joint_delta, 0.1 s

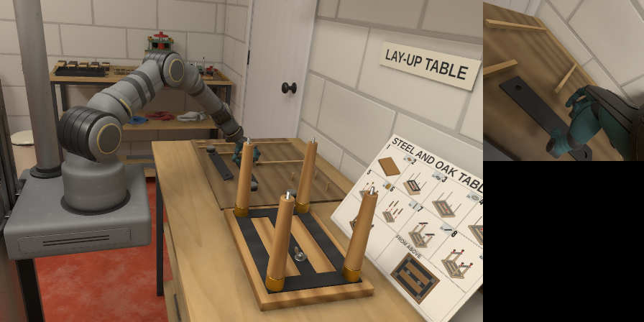R joints -45 58 -6 71 -43 31 79, 540 344 34, 0 0 -100, 100 -3 0, 29, tips 13 11 91, 13 68 91, 5 37 62. Torso joints 581. Base. Camera 125 -794 571, 30 86 -40, 95 -29 9

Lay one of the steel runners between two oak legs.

R494520491495496488514499t499500500i500500500m500500501 B500500500
